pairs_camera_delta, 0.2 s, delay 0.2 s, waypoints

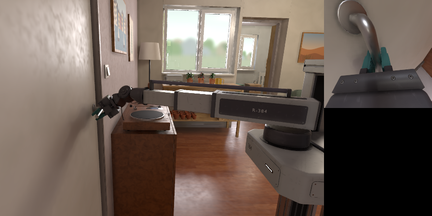R -317 35 979, -83 55 10, 55 78 30, 18. Base. Camera 1271, 2 -97 -23

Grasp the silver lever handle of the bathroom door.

position x=+1 y=+26 z=+14 rotation rx=+12.1 ry=-7.6 rz=-12.9 grip=-18 | base forward=+0 left=+0 turn_left=-0.1
